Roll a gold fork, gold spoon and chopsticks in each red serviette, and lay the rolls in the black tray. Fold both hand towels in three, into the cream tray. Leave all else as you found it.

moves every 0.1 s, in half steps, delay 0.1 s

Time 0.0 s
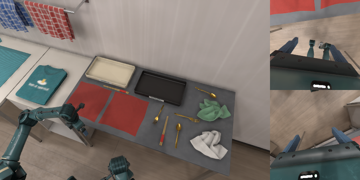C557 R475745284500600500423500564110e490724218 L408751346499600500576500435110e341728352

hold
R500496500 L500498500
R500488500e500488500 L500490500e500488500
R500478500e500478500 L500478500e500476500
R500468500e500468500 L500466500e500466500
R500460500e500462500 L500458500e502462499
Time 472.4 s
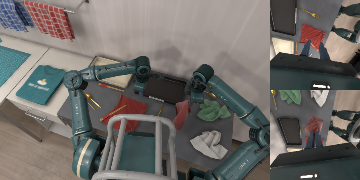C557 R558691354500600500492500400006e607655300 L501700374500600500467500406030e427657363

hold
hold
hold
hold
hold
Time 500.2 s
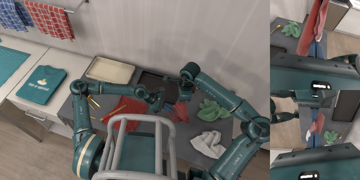C557 R546691357500600500504500600002e599651306 L543720357581551472467499405002e423681368

R502502499504514509500 L460456513506502515500
R504504499503514512500 L455454516507502517500
R502504499503514512500 L453450516507500517500e471454481
R504504499503514512500 L453452516505500517500e475452480
R502502499503512512500 L456456515504500516500
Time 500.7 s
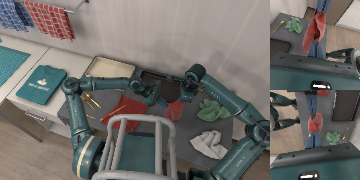C557 R546691357490599503517498599002e604653302 L531708361573563475467500406002e415669364

R504502499502510510500 L462460513505500513500
R502502499500508506500 L472470511504500511500
R502502499501506504515 L481480507503500507500
R502500499501502502510 L489490504
R500500500
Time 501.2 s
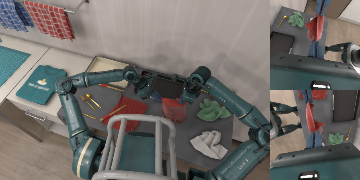C557 R547692357484599506524499597009e606655300 L523700364567571477467500405002e413665361

hold
R500500500500500500513
hold
R500500500
hold
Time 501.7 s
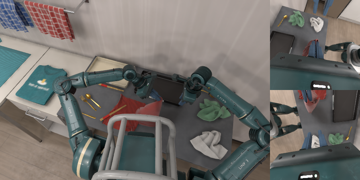C557 R547692357483598506524499597025e607655300 L523699364567571477467500405002e412665361

hold
R506502498501500502500 L500496500502500506500
R511504496501502504503 L496490501504500511500
R520506492504504509500 L495480504507500519500
R528508489503504514500 L493472505508500525500
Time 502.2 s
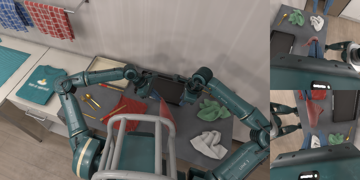C557 R548692356482598506525498597026e608656299 L522698364564574478467500405002e414663361

R534512487505504517500 L491466504510500531500
R538514487505504519500 L489464504512500536500e546440486
R540518487506506521500 L489462504513500538500e553436481
R539520485505506524500 L490462506514500535500e555444481
R535520486505504524500 L490466506512500532500e550454480
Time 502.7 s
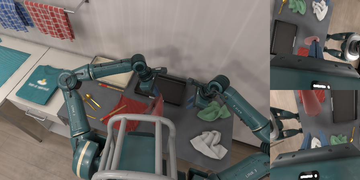C557 R557696353467593512529498596028e619664288 L520689366539591486467500405002e425649358

R531520490507504523503 L489470504509500529500
R520522492507502523500 L493478503507500523500
R513524495507502523500 L496486501506500515500
R504528499507502523500 L498494501
R494534502507500523500
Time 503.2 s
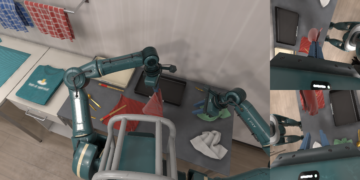C557 R564702351447583518533500595031e626675275 L517682367516598494467500405002e435640354

R487544505509498522500
R483550507510500524500 L501500502
R479554506508500527500e505528481
R478556509510500524500e504528488
R477556507509500522500
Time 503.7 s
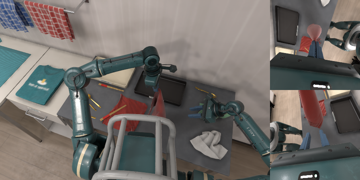C557 R561714352429567524532500595031e628684269 L517682367516599494467500405002e436640354

R479550506506500521500
R483542507507500519500
R487532505505500513500
R492518501503500507500
hold
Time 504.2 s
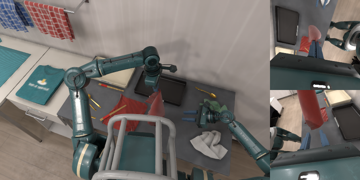C557 R555726354419551528532500595031e628692269 L517682367516599494467500405002e436640354

R500500500
hold
hold
hold
hold
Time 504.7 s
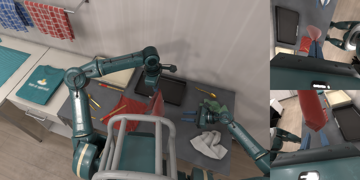C557 R555727354418550528532500595031e628693269 L517682367516598494467500405002e436640354

R498498501
hold
hold
hold
hold
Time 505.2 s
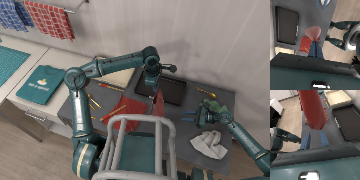C557 R555727354418550528532500595031e628693269 L517682367516598494467500405002e436640354

hold
hold
hold
hold
hold
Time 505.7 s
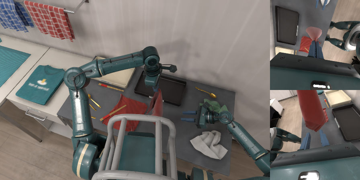C557 R555727354418550528532500595031e628693269 L517682367516598494467500405002e436640354

hold
hold
hold
hold
hold
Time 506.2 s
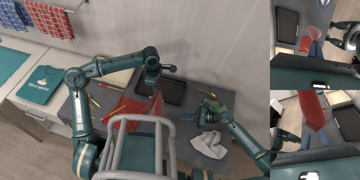C557 R555727354418550528532500595031e628693269 L517682367516598494467500405002e436640354

hold
hold
hold
hold
hold
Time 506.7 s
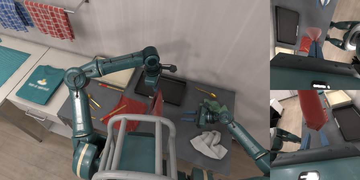C557 R555727354418550528532500595031e628693269 L517682367516598494467500405002e436640354

hold
hold
hold
hold
hold
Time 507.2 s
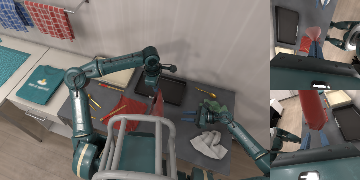C557 R555727354418550528532500595031e628693269 L517682367516598494467500405002e436640354

hold
hold
hold
hold
hold
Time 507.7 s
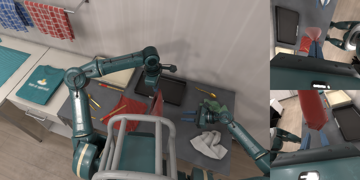C557 R555727354418550528532500595031e628693269 L517682367516598494467500405002e436640354

hold
hold
hold
hold
hold
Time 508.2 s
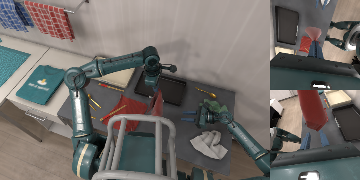C557 R555727354418550528532500595031e628693269 L517682367516598494467500405002e436640354

hold
hold
hold
hold
hold
